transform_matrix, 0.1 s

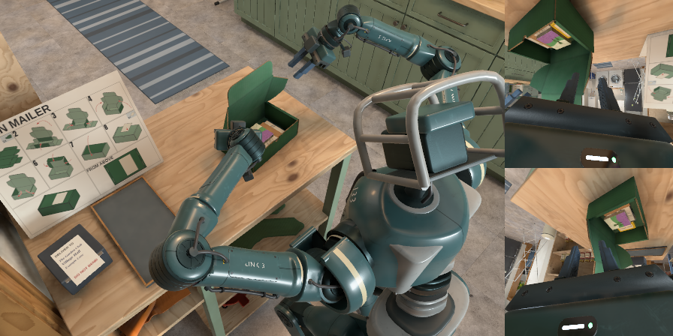R 548 -180 1050, 42 50 -76, -90 36 -26, 36. L 480 127 1026, 73 -32 -61, 51 84 18, 36. Base. Camera -111 542 1761, 49 -40 -77, -65 -76 -2
right matrix: -0.147 -0.897 0.417 0.548 -0.789 0.361 0.498 -0.180 -0.597 -0.256 -0.760 1.050; gripper: 0.036
left matrix: -0.450 0.513 0.731 0.480 0.445 0.838 -0.315 0.127 -0.774 0.183 -0.606 1.026; gripper: 0.036
base: 0.000 0.000 0.000

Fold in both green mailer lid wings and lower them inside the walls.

right matrix: -0.147 -0.897 0.418 0.548 -0.789 0.361 0.498 -0.180 -0.597 -0.256 -0.760 1.050
left matrix: -0.451 0.510 0.732 0.481 0.440 0.841 -0.315 0.128 -0.776 0.180 -0.604 1.026
